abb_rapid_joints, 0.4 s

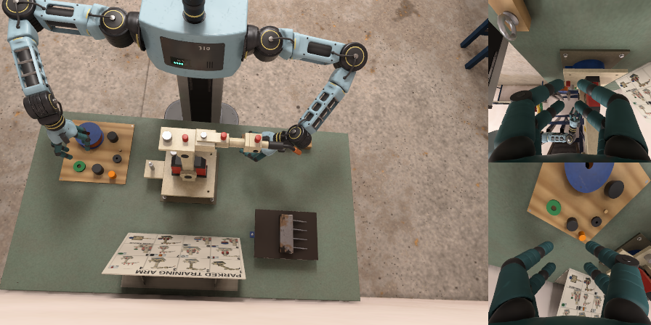R joints 78 99 -84 123 -88 69 79, 392 -379 192, 21 15 -97, -57 82 1, 45, tips 19 -31 131, 19 31 131, -19 30 131, -19 -30 131. L joints 67 93 -96 125 -50 47 2, 324 205 150, 1 -77 -64, 100 1 0, 18, tips 18 18 130, 19 -16 129, -19 -16 129, -19 16 129. Torso joints 672. Base. Camera 797 96 1325, -33 9 -94, -5 99 11
T_ROB_R: MoveAbsJ [77.5,98.7,-83.8,122.9,-88.5,68.9,78.7], vmax, fine, tool0;
T_ROB_R: g_MoveTo 45.0;
T_ROB_R: Set_thumb [18.7,-30.7,130.7];
T_ROB_R: Set_index [18.6,30.5,131.0];
T_ROB_R: Set_middle [-18.6,30.4,130.8];
T_ROB_R: Set_ring [-18.6,-30.3,130.9];
T_ROB_L: MoveAbsJ [66.8,92.9,-96.0,124.8,-49.6,47.5,2.2], vmax, fine, tool0;
T_ROB_L: g_MoveTo 17.7;
T_ROB_L: Set_thumb [18.5,18.3,129.6];
T_ROB_L: Set_index [18.6,-15.6,129.1];
T_ROB_L: Set_middle [-18.6,-15.6,129.1];
T_ROB_L: Set_ring [-18.6,15.6,129.0];
Set_torso [672.1];
Set_base [0.0,0.0,0.0];

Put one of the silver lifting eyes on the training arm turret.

T_ROB_R: MoveAbsJ [77.5,98.5,-83.8,122.7,-88.6,69.0,78.8], vmax, fine, tool0;
T_ROB_R: g_MoveTo 45.3;
T_ROB_R: Set_thumb [18.7,-30.9,130.7];
T_ROB_R: Set_index [18.6,30.1,130.7];
T_ROB_R: Set_middle [-18.6,30.9,130.5];
T_ROB_R: Set_ring [-18.6,-30.8,130.6];
T_ROB_L: MoveAbsJ [63.3,110.5,-104.7,132.8,-64.4,46.1,-3.1], vmax, fine, tool0;
T_ROB_L: g_MoveTo 27.9;
T_ROB_L: Set_thumb [18.5,22.1,130.7];
T_ROB_L: Set_index [18.6,-22.2,131.3];
T_ROB_L: Set_middle [-18.6,-22.2,131.2];
T_ROB_L: Set_ring [-18.6,22.2,131.1];
Set_base [0.0,-0.1,0.0];
